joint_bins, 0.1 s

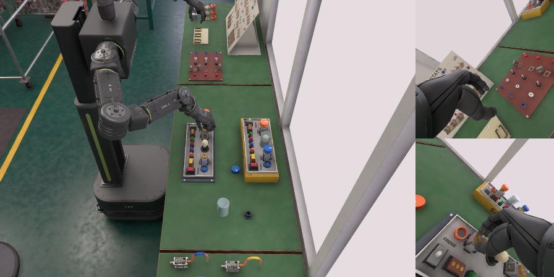R joints 92 80 -109 131 44 -58 68, 441 -290 61, -1 1 -100, 100 -3 -1, 20, tips 12 22 105, 20 54 105, 5 54 105, -8 34 52, -18 33 48. L joints 124 102 -110 131 84 -69 17, 393 358 191, 0 0 -100, -97 26 0, 36, tips 13 -15 105, 20 -64 106, 6 -64 105, -9 -34 55, -18 -33 50. Torso joints 720. Base. Camera 448 -1297 1090, 0 68 -74, 100 0 1

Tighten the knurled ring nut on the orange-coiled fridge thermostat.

126 125 129 129 125 120 138 15 128 128 128 128 128 128 128 128 128 128 128 128 128 128 128 128 128 128 128 128 128 128 116 128 128 128 128 128 128 128 128 128 128 128 128 128 128 128 128 128 128 128
